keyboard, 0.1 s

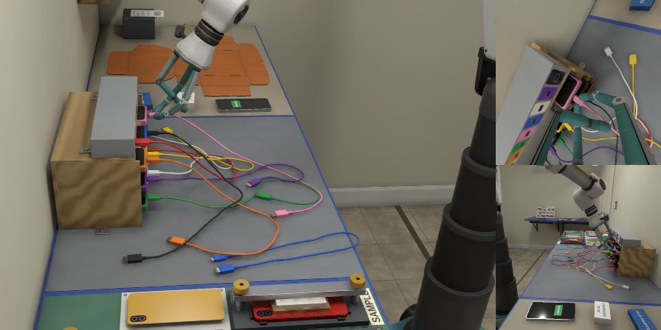R -176 617 1279, -53 84 -9, 84 54 10, 37, tips 0 53 154, 10 2 198, -11 4 197. Base. Camera 1596, 3 50 86, 100 -5 0

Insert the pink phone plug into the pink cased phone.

> a2 x15
